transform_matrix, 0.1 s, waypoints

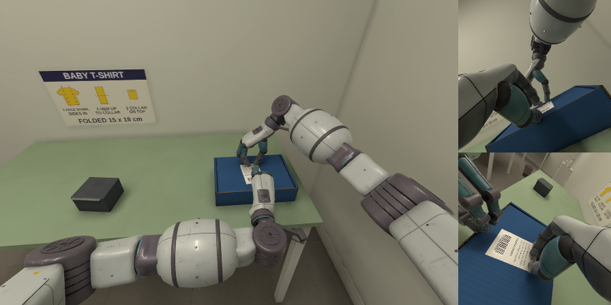R 880 -162 874, 0 0 -100, 0 100 0, 12, tips 22 44 151, 29 74 153, 6 78 153. L 737 -160 884, 81 -5 -59, -59 1 -81, 17, tips 21 -39 153, 30 -77 155, 6 -77 155. Base. Head -5 35. Camera 231 -8 1382, 82 -7 -57, -9 -100 0
right matrix: -1.000 0.004 -0.004 0.880 0.004 1.000 -0.002 -0.162 0.004 -0.002 -1.000 0.874; gripper: 0.012; thumb: 0.022 0.044 0.151; index: 0.029 0.074 0.153; middle: 0.006 0.078 0.153
left matrix: -0.049 -0.589 0.807 0.737 -0.999 0.010 -0.053 -0.160 0.023 -0.808 -0.589 0.884; gripper: 0.017; thumb: 0.021 -0.039 0.153; index: 0.030 -0.077 0.155; middle: 0.006 -0.077 0.155
base: 0.000 0.000 0.000
head: -0.088 0.609

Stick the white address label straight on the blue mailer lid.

right matrix: -1.000 0.012 -0.004 0.881 0.012 1.000 0.001 -0.163 0.004 0.001 -1.000 0.871; gripper: 0.031; thumb: 0.021 0.029 0.154; index: 0.030 0.082 0.155; middle: 0.006 0.081 0.154
left matrix: -0.050 -0.585 0.810 0.737 -0.998 0.007 -0.056 -0.160 0.027 -0.811 -0.584 0.884; thumb: 0.022 -0.039 0.153; index: 0.030 -0.076 0.155
head: -0.095 0.611
